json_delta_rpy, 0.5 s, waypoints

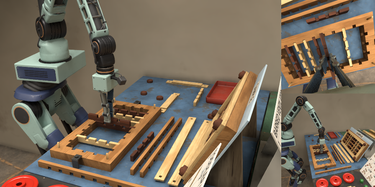R 384 -234 84, -1 1 -100, -13 -99 -1, 11. Base. Camera 871 -1296 658, -29 88 -38, 95 30 -3

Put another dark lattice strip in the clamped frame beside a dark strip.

{"arm": {"position": {"x": -2.0, "y": -3.1, "z": -16.6}, "rotation": {"roll": -0.5, "pitch": -0.3, "yaw": 0.7}, "grip": 0.00}}
